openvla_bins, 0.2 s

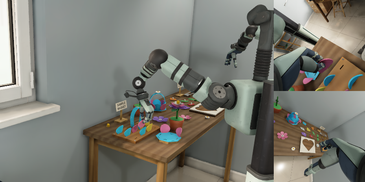R 579 -161 1825, -5 97 24, -28 -25 93, 81, tips 13 -10 103, 18 89 104, 3 90 105, -11 90 102. L 36 158 1568, -22 90 37, -74 -40 54, 0, tips 12 -34 104, 19 -45 105, 5 -45 105, -9 -34 51. Base. Camera 653, 5 -97 -24

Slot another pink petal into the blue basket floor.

128 128 128 128 128 128 255 128 128 128 128 128 128 128 128 128 128 128 128 158 130 126 124 157 133 0 128 128 128 128 128 128 128 128 128 128 128 127 128 128 128
